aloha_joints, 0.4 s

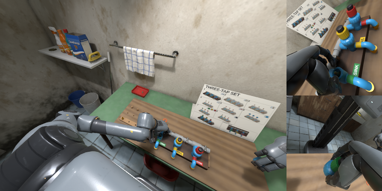R joints 66 85 -76 97 128 -91 -120, 454 -363 211, 2 1 -100, -77 64 -1, 36, tips 17 20 123, 26 73 125, 6 72 124, -14 43 56. L joints 16 57 -60 130 19 -52 36, 416 73 91, 1 0 -100, -74 67 0, 12, tips 18 -25 108, 26 -64 109, 6 -43 75, -13 -40 66. Torso joints 744. Base. Camera 122 39 702, 63 35 -70, 48 -88 0
[0.287, 0.989, -1.047, 2.267, 0.330, -0.912, 0.623, 0.13, 0.018, -0.025, 0.108, 0.026, -0.064, 0.109, 0.006, -0.043, 0.075, -0.013, -0.040, 0.066, 1.146, 1.485, -1.329, 1.687, 2.241, -1.586, -2.093, 0.37, 0.017, 0.020, 0.123, 0.026, 0.073, 0.125, 0.006, 0.072, 0.124, -0.014, 0.043, 0.056, 0.744, 0.000, 0.000, 0.000]

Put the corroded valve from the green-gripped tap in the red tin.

[0.282, 0.985, -1.050, 2.258, 0.321, -0.903, 0.623, 0.04, 0.018, -0.030, 0.108, 0.025, -0.056, 0.109, 0.006, -0.043, 0.075, -0.013, -0.040, 0.067, 1.147, 1.484, -1.329, 1.685, 2.241, -1.587, -2.093, 0.22, 0.019, 0.039, 0.119, 0.025, 0.061, 0.122, 0.006, 0.063, 0.121, -0.013, 0.043, 0.056, 0.744, 0.000, 0.000, 0.000]
